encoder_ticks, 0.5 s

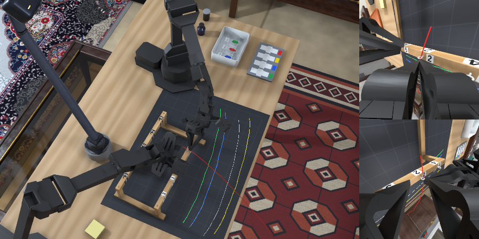R joints 66 27 81 6 29 65, 303 96 135, 24 66 -71, -4 74 67, 30. L joints 39 -1 124 56 33 -1, 327 139 121, 14 -69 -71, 1 72 -70, 0. Camera 648 -474 1469, -27 44 -86, 85 52 0
2797,2351,2965,2116,2373,2784,30,2487,2035,3460,2689,2422,2037,0

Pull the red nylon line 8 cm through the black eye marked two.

2800,2363,2959,2112,2362,2788,12,2487,2035,3460,2689,2422,2037,0
